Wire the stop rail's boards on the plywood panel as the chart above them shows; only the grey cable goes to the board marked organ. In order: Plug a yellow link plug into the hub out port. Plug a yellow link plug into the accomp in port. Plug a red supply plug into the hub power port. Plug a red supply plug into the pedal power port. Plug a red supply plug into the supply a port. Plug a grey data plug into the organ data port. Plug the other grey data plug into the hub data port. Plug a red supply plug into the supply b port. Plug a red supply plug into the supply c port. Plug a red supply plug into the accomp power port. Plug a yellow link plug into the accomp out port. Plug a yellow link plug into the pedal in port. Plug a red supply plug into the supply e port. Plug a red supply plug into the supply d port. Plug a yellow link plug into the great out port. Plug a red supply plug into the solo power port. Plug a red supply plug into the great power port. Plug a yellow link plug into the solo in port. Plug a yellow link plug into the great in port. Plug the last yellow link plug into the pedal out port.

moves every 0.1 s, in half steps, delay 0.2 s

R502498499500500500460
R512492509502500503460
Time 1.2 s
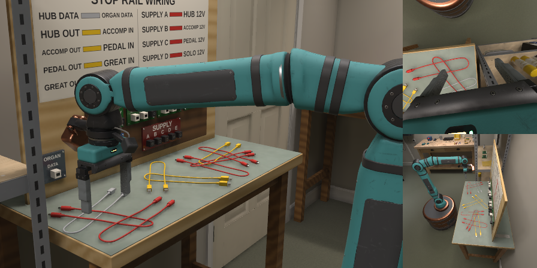C515 R453597479500600500449500414110

R529482525504502507460
R551468547508502514460
R572456568513504520460
R588446584516504525500
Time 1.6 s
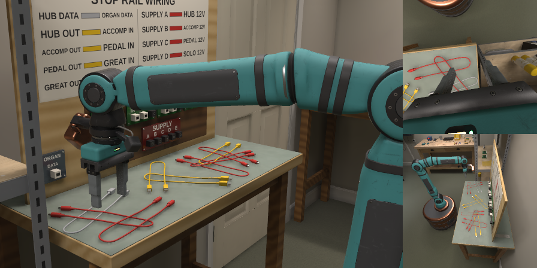C515 R455596481498600501449500414059

R598442595517504527500
R603438600519504528500
R605438600519504528500
R606436600521506527500
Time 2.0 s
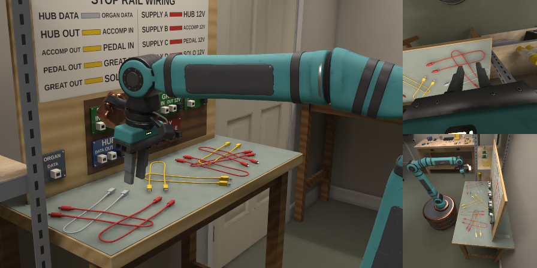C515 R467589493485599508447499415029

R606436601521506528500
R606436601521506528500
R605434599521506529500
R606434599522506528500
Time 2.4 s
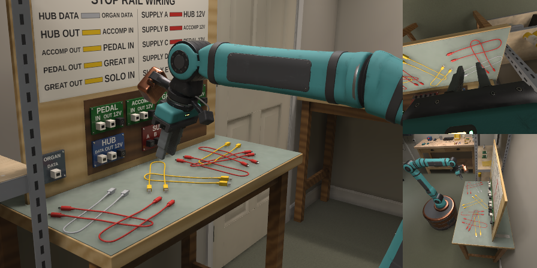C515 R483579509471594518445499417029

R604434597522506526500
R603436597522506526500
R602436599520504526500
R602436598521504526500
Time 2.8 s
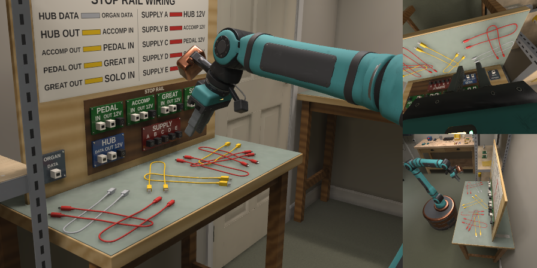C515 R499570524458586528443499418029

R604436598522506525500
R602438595521506523500
R595440588519506524500
R585446581518504521500
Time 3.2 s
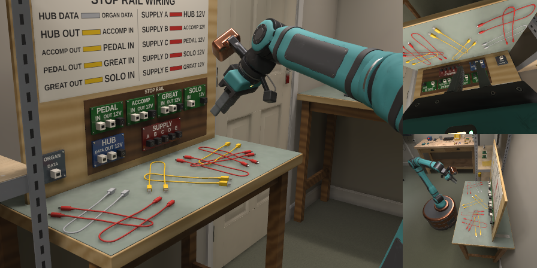C515 R514560539447576538441499419029

R568456564514504517500
R551470547511504511500
R532480529
hold
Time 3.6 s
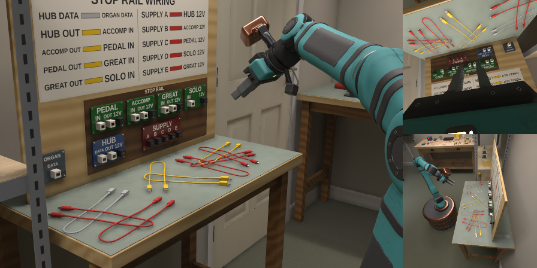C515 R526552551440567545440500420029

R507494504
hold
hold
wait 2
R503496497
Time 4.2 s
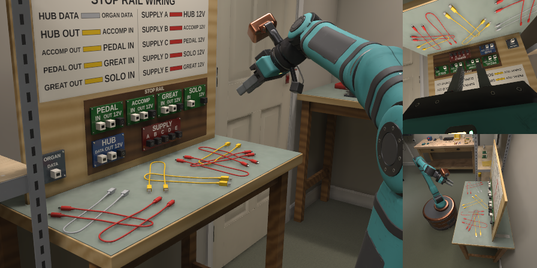C515 R529551553440564547439500421029

hold
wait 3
E513509
E540526
E575548
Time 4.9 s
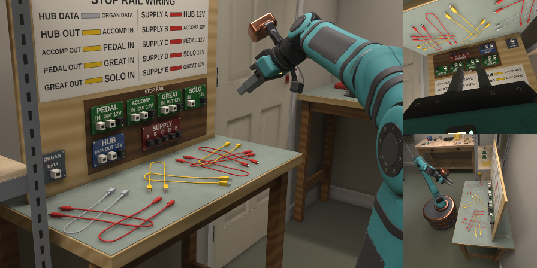C515 R529551553440564547439500421029

E607569
R503498499 E626581
E629584
E615574
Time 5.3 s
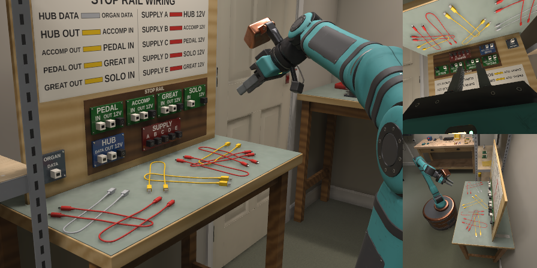C515 R529551553440564547439500421029

E586555
hold
hold
hold
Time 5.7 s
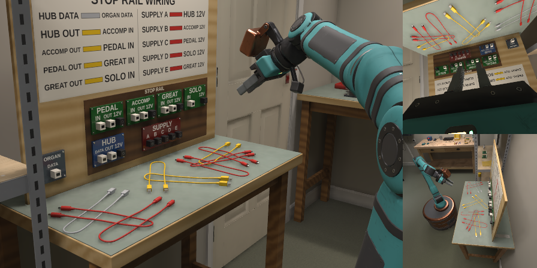C515 R529551553440564547439500421029

hold
hold
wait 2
R488510501500492500508
R474520505500484500500
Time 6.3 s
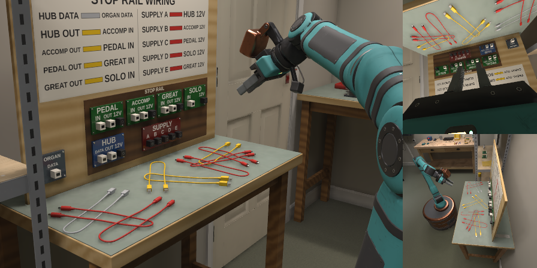C515 R529551553440564547439500421029

R455534510500472500500
R444542511500462503500
R436548512499452503500
R434550510501448502500
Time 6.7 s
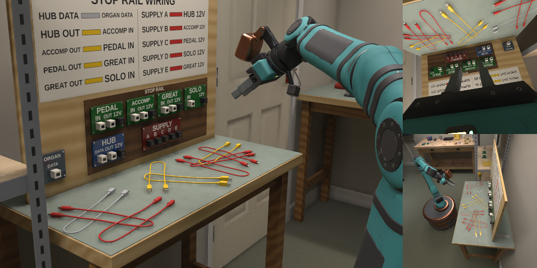C515 R525554554436565542446500416037

R431552511500446500500
R432552510500446500500
R431552510498446501500
R434552510499446502500
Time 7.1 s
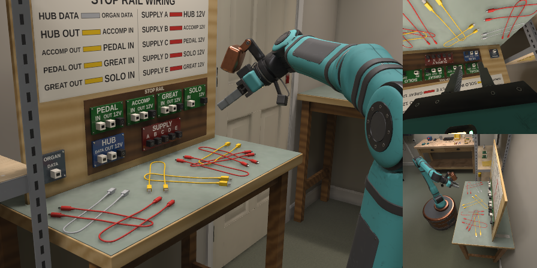C515 R514562556427564523470501405037

R433552509500446502500
R435552510500446502500
R434552510500446500500
R436552509500446500500
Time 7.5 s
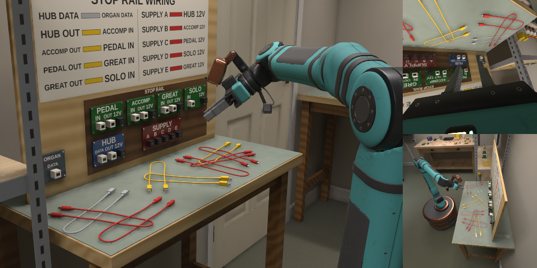C515 R504570558423564502498500400037

R435552508500446500500
R436554508500446502500
R438552510500446502500
R438552510499446502500
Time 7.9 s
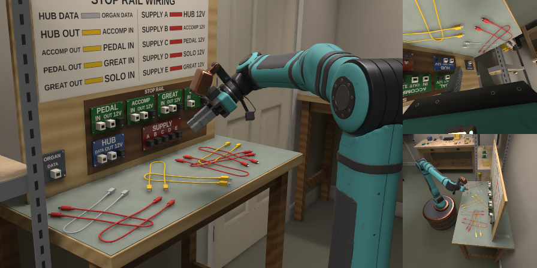C515 R494579560426565480527500404037

R440552511500444500500
R439552511500444500500
R440552512498446499500
R442554511498446499500
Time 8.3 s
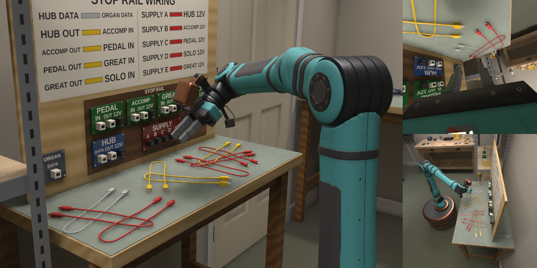C515 R484587562435564459553501416037

R441554509500446500500
R442556507500446500500
R445558502499446501500
R449560497498448501500
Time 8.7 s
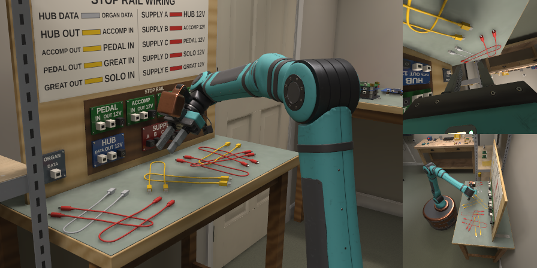C515 R475596564450565442576500434037

R457558491500452500500
R467554484500456500500
R477546478500466500500
R487538475500474500500
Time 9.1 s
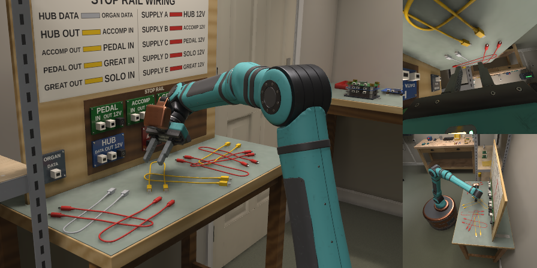C515 R467606564467564431590500457037

R494524479
hold
R500504494
hold
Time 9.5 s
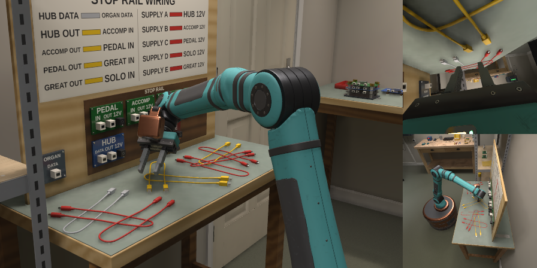C515 R465612561477564427595500470037

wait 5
R499496496
hold
hold
R501512497
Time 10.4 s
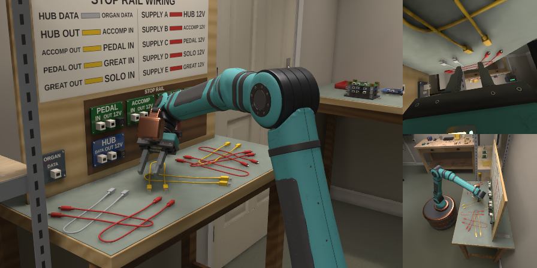C515 R465612560477564427596500471037

R504528499
R504544499500502500500
R504550499
R503546497
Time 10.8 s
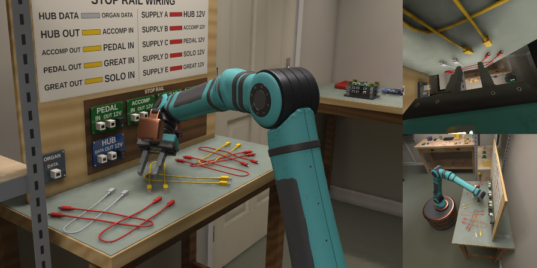C515 R464614560477564427596500471037

R503534497
R501520497
hold
hold
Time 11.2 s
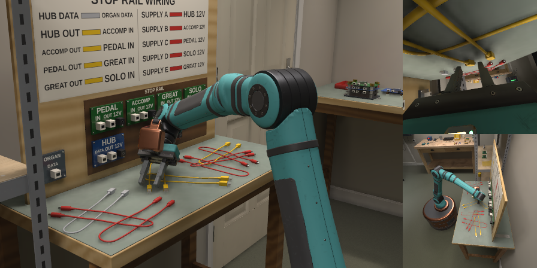C515 R465621560477564427595500470037

hold
hold
R501498497500500500463
hold
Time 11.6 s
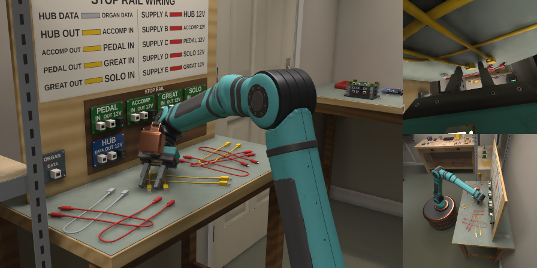C515 R465622560477564427595500470037

hold
hold
R499490498500502500500
R499480498500508500500
R497470499500518500500
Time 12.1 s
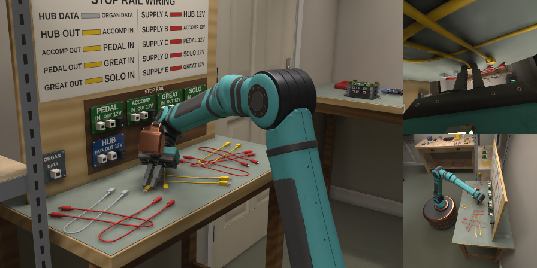C515 R465623560477564427595500470012

R496466499500530500500
R494468500500542500500
R492470501501548502500
R490470502499554503500
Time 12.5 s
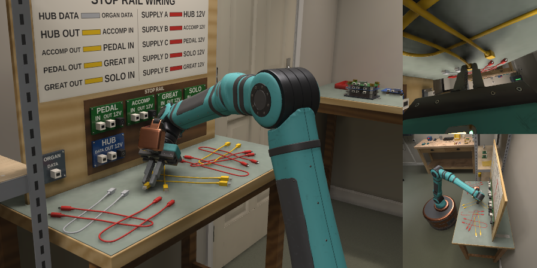C515 R465619561472564429593500463012

R490470503499554503500
R491470504498556501500
R491470504498556501500
R490470506500556500500
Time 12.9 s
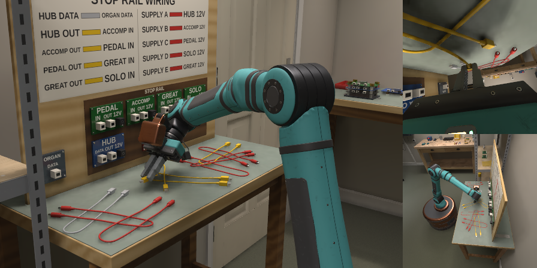C515 R463615561453563438580500440012

R487472507501556501500
R487472510500554503500
R485474511500554503500
R483476513501556503500
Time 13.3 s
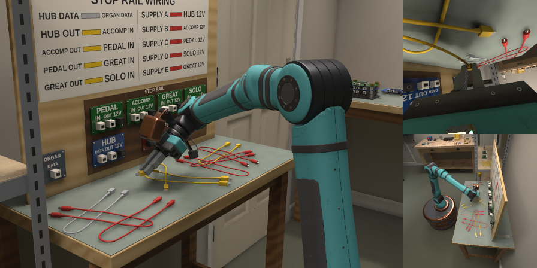C515 R461611562437563454559500419012

R481476515501556503500
R478480515501556503500
R478480515499556502500
R477484517499556502500
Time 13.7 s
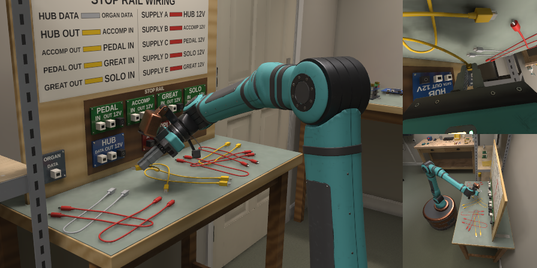C515 R458608564426562474533500406012

R478484518502556500500
R478488520502556500500
R479488519502554502500
R479492519502554502500
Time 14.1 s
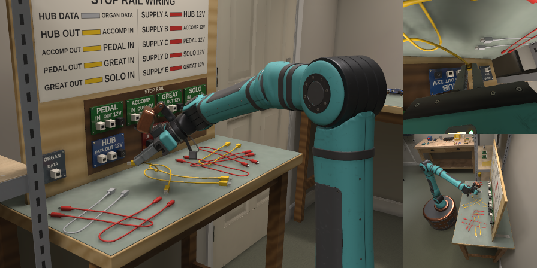C515 R455605567421561496504499400012

R480494520502554502500
R479496520502556502500
R481498521502556501500
R483500518503552501500
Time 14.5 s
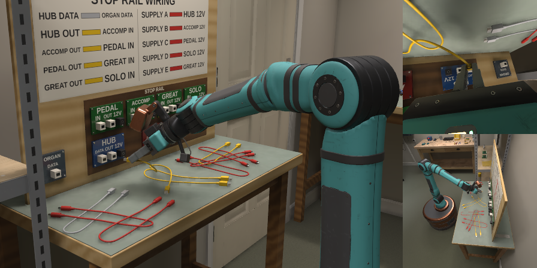C515 R452604571423561519475500403012

R485502517503546501500
R484502517501538502500
R480506517501526502500
R479506516
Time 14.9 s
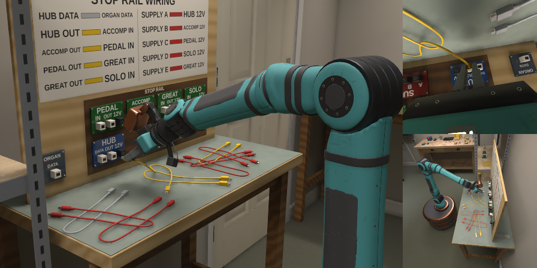C515 R449605574431561540449500414012

hold
hold
hold
hold
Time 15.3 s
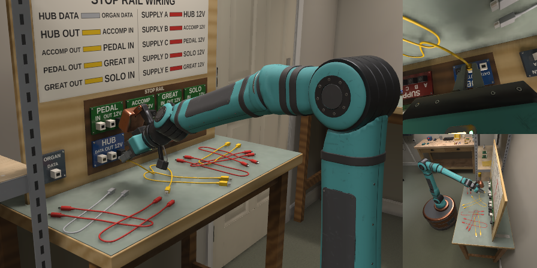C515 R446606577436560548440500420012

R492498506
R484498512500498500500
R480498517
R479498516
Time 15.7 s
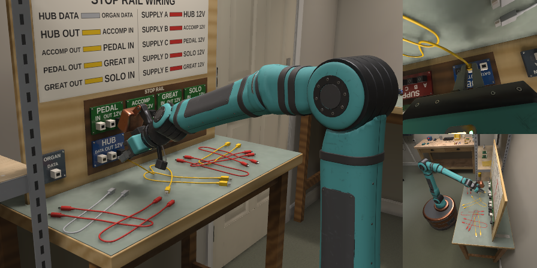C515 R445606578436560548440500420012

R482496513
R484496512
R486498511
R486498511
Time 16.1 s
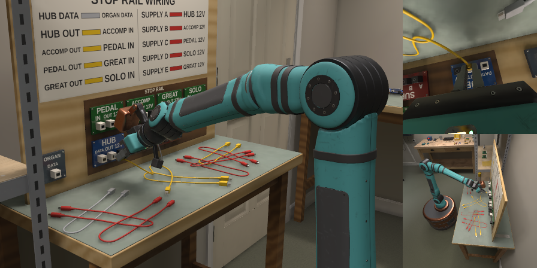C515 R442606580436560548441500420012

R484498509503500500500
R486498508504500502500
R486498508
R484498509
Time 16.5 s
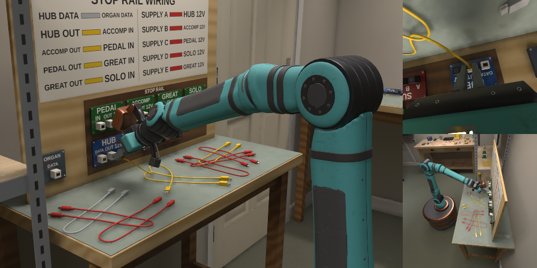C515 R440606582436560548440500420012

R486498508502498503500
R491498504
R497498500501500502500
R505498494500500500500
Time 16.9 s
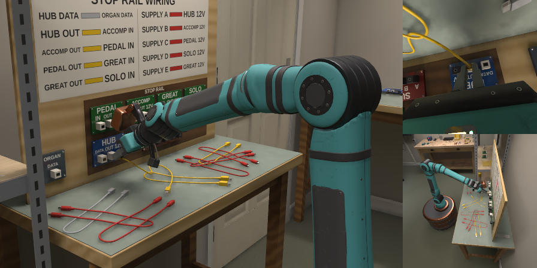C515 R440606583435559548441500419012

R507498492499500498500
hold
hold
hold
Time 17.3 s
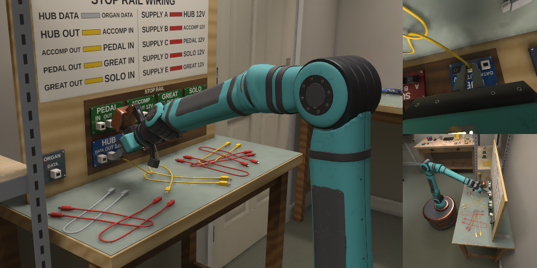C515 R439606583435559548441500420012

hold
R505498494499500498519
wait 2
R502496496
R502496496
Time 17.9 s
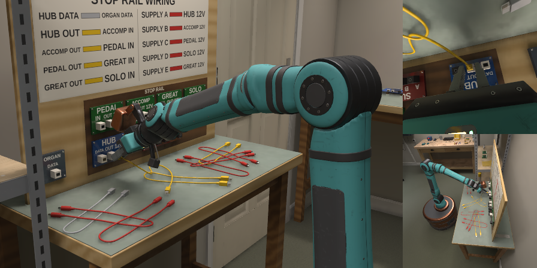C515 R440607582436560548440500420031

R513486488500498500500
R529474479500496500500
R536468471500484500500
R536470468499472498500
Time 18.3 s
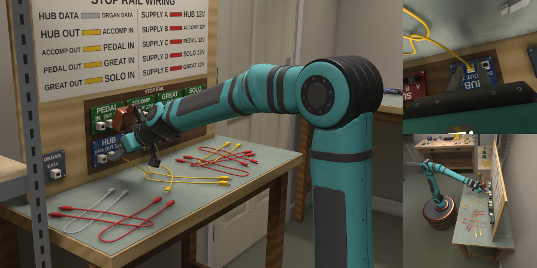C515 R440606582436560548441500420031

R531476471499460498500
R527480473499452498500
R528484472500448500500
R529488472500448500500
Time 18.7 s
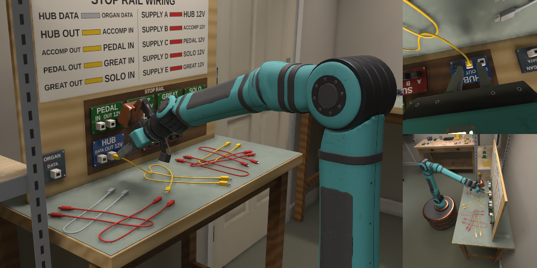C515 R446602577431561540450500413031

R530492473500448500500
R531494473500448500500
R532496471500448500500
R533498471500448500500
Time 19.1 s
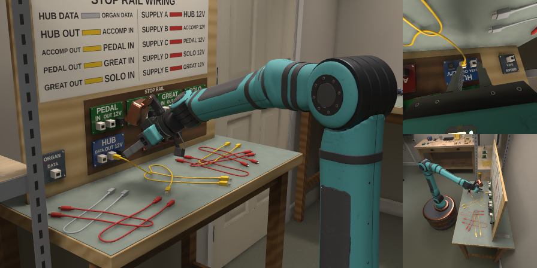C515 R450601574423561520475501403031

R535502472498448498500
R535504474498448498500
R535506475498446498500
R537506473500446498500
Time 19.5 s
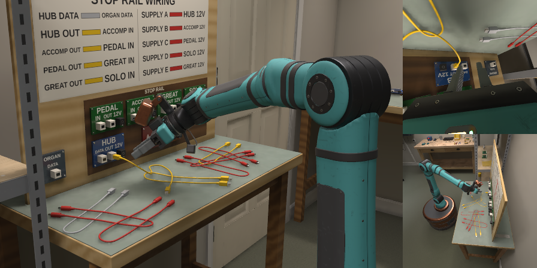C515 R455601569421561499502501400031

R537508474500446498500
R537508474500448498500
R538510474499448497500
R537512476499448497500
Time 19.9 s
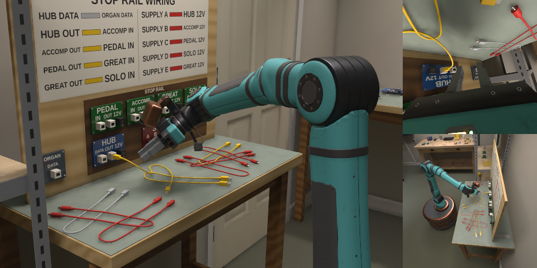C515 R460602566425562477530501405031

R538514476499448497500
R538514478501448498500
R538516479501448498500
R539516479501448498500
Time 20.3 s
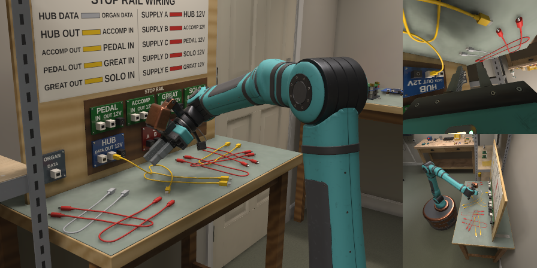C515 R466604562435563457555501417031

R536520481500448497500
R534520483500448497500
R531522484500452497500
R528520487500458497500
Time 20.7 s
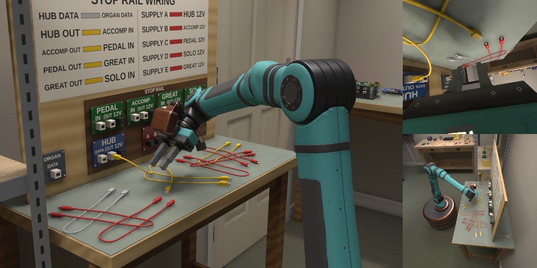C515 R472607560449563442576501435031

R523518487502468499500
R519518489502476499500
hold
R508506494
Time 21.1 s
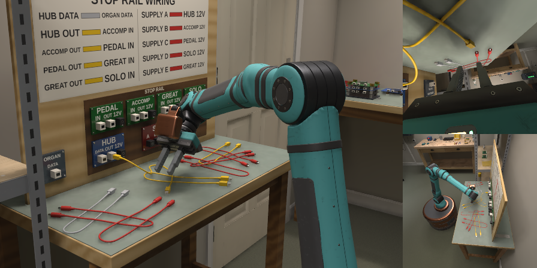C515 R476610558464564432589500454031

hold
R503498497500498500500
hold
hold
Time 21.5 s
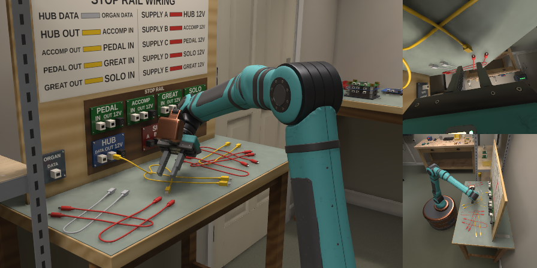C515 R477612557469564430591500459031

R503514501500494500500
R505530502500488500500
R506546504500486500500
R506550504500486500500
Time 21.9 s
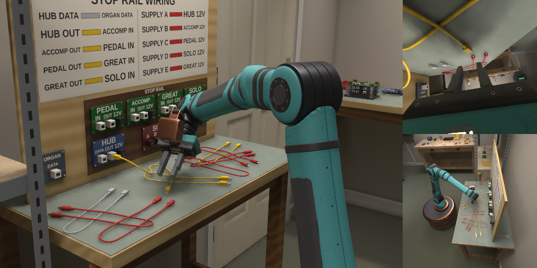C515 R478612557469564430592500460031

R505544502
R504534499
R501520497
hold
